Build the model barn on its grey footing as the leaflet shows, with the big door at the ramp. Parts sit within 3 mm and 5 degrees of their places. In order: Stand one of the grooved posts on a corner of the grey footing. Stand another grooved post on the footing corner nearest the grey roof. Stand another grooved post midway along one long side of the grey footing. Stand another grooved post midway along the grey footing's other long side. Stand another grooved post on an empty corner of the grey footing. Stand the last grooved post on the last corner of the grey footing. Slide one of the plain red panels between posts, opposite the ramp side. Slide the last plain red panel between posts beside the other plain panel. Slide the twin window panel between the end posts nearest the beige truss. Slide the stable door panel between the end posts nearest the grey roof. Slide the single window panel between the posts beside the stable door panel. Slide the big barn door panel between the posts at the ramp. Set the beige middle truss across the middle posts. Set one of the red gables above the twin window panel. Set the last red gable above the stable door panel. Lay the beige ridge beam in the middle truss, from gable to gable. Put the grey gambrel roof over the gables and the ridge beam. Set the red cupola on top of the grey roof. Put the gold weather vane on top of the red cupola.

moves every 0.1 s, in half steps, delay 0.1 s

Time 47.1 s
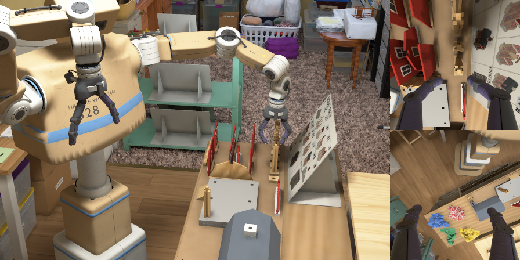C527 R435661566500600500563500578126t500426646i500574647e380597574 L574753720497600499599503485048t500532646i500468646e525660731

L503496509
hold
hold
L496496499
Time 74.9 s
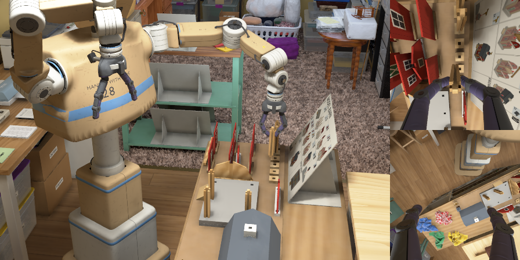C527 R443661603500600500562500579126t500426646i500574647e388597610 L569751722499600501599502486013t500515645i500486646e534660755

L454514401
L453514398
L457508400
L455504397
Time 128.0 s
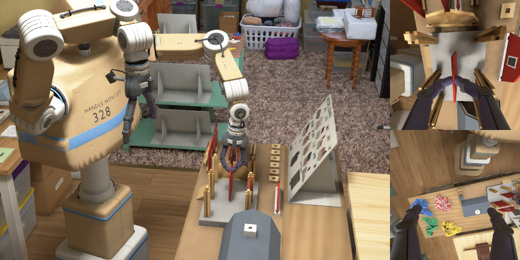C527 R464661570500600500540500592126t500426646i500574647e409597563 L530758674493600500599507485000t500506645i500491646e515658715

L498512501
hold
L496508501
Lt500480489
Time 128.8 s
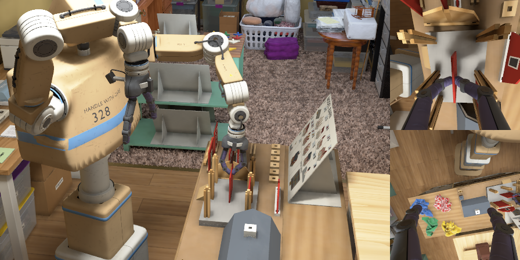C527 R464661570500600500540500592126t500426646i500574647e409597563 L530760674493600500599507486000t500505645i500490646e515659715

Lt500503500i500498500
Lt500504500i500496500
Lt500508500i500494500
Lt500508500
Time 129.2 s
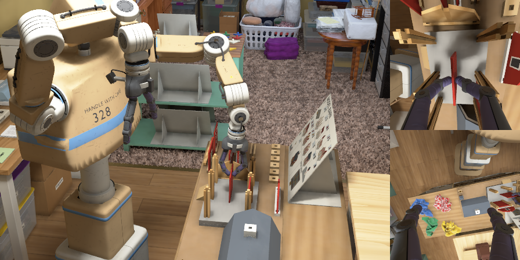C527 R464661570500600500540500592126t500426646i500574647e409597563 L530761674493600500599507486006t500510645i500487646e515660715

Li500498500
Lt500502501
hold
hold
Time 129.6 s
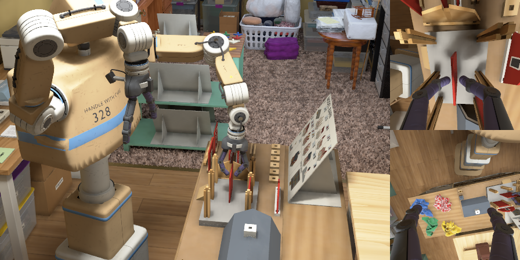C527 R464661570500600500540500592126t500426646i500574647e409597563 L530761674493600500599507486016t500516646i500484646e515660715

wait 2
L496500501501500498500
L496504501501500496500
L496504501
hold
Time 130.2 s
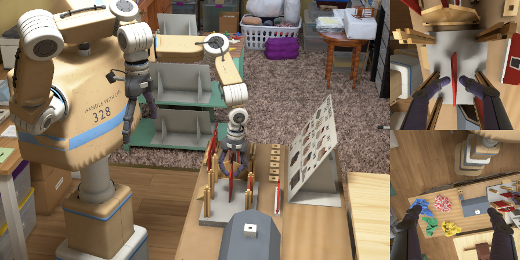C527 R464661570500600500540500592126t500426646i500574647e409597563 L530762674494600501599506486016t500516646i500484646e515660715

hold
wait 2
Lt500494500i500505500
hold
Lt500494500i500505500
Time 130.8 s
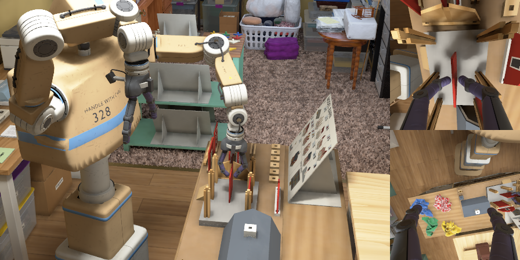C527 R464661570500600500540500592126t500426646i500574647e409597563 L530762674494600501599506486011t500513646i500486647e515660715

Lt500494500i500505500
Lt500494500i500505500
Lt500499500i500501500
Lt500493496i500512495
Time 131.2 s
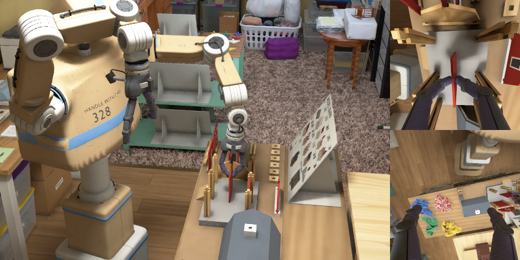C527 R464661570500600500540500592126t500426646i500574647e409597563 L530762674495600501599506486002t500508647i500489647e515660715

Lt500485491i500524487
Lt500477486i500533479
Lt500479487
Lt500479488
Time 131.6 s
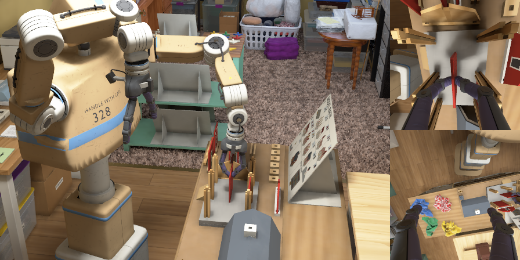C527 R464661570500600500540500592126t500426646i500574647e409597563 L530762674494600501599506486000t500506645i500491646e515660715

Li500532480
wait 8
L498488501
L498468501
L498450501
L498442501
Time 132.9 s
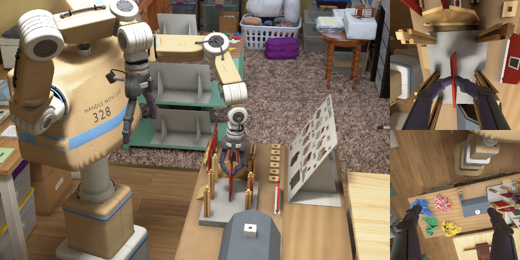C527 R464661570500600500540500592126t500426646i500574647e409597563 L530759674495600501599505486000t500506645i500491646e515659715

L496440501
L496438501
L498438501
L500436500
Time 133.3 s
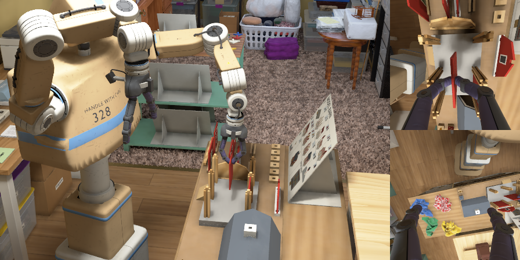C527 R464661570500600500540500592126t500426646i500574647e409597563 L530747674495600500599505486000t500506645i500491646e515651718

L506434502
L519430506
L543438511
L572456517501500502500
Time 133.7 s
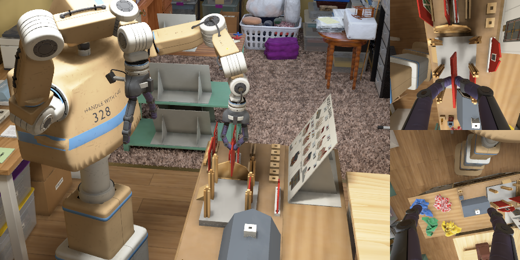C527 R464661570500600500540500592126t500426646i500574647e409597563 L532733675495600500599505486000t500506645i500491646e513643720

L578478519
L556496515
L529506509
L509508505
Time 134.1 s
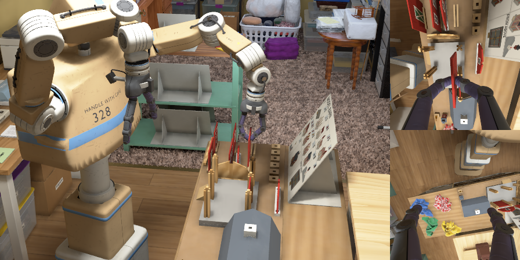C527 R464661570500600500540500592126t500426646i500574647e409597563 L547727678493600501599507486000t500506645i500491646e513641713

L498508501
L496506501
L496504501
hold
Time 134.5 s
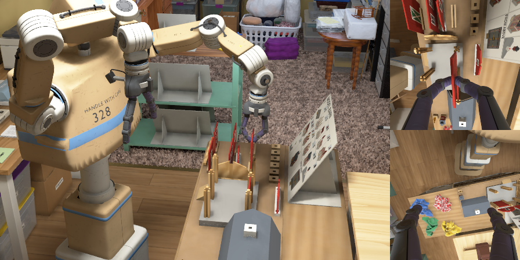C527 R464661570500600500540500592126t500426646i500574647e409597563 L548729679493600501599507486000t500506645i500491646e513643712

Li500533479
hold
hold
L498500499
L500504500
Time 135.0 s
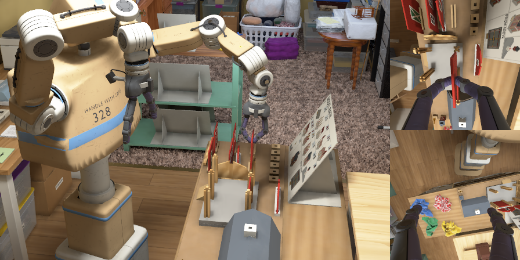C527 R464661570500600500540500592126t500426646i500574647e409597563 L548730678494600501599506486000t500506645i500491646e513643712

L498504499
L496502501
L496506501
L498512501
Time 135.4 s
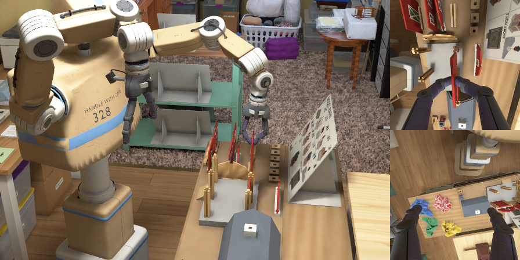C527 R464661570500600500540500592126t500426646i500574647e409597563 L548731678494600501599507486000t500506645i500491646e513644712

L498514501
L496514501
L496514501
L496512501
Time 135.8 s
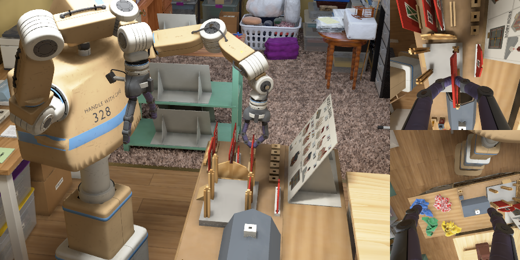C527 R464661570500600500540500592126t500426646i500574647e409597563 L548735678493600501599507486000t500506645i500491646e514646712

L496506501
hold
hold
hold
L498516501
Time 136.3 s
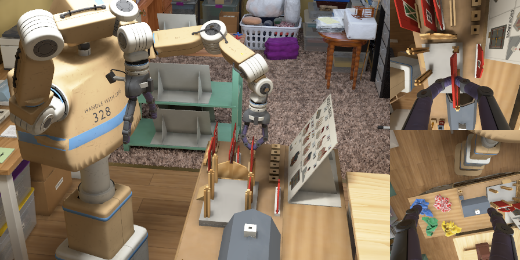C527 R464661570500600500540500592126t500426646i500574647e409597563 L548737678494600501599507486000t500506645i500491646e514647712

L498536501
L496548501
L496548501
L498548501
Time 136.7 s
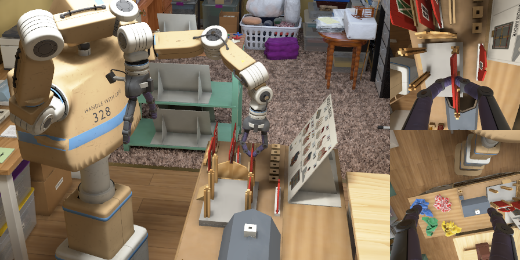C527 R464661570500600500540500592126t500426646i500574647e409597563 L548746678493600501599507486000t500506645i500491646e515654710

L498548501498500499500
L496548501
L496542501
L496534501
